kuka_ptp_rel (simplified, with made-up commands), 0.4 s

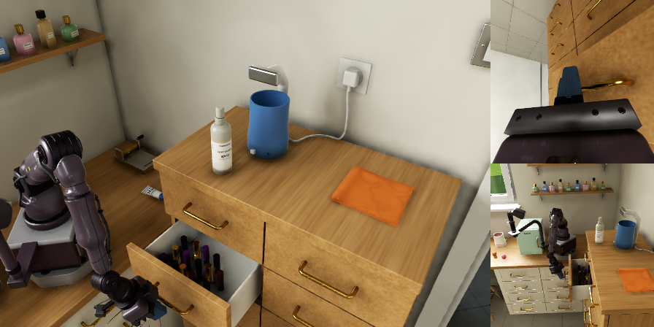R joints 49 46 -10 112 83 34 -135, 294 -308 863, 51 4 -86, -8 100 0, 0. Camera 407 -891 1722, 15 80 -59, 98 -18 0

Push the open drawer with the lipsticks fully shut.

PTP_REL {A1 -2.09, A2 -0.50, A3 1.63, A4 0.97, A5 2.42, A6 -2.34, A7 0.05}
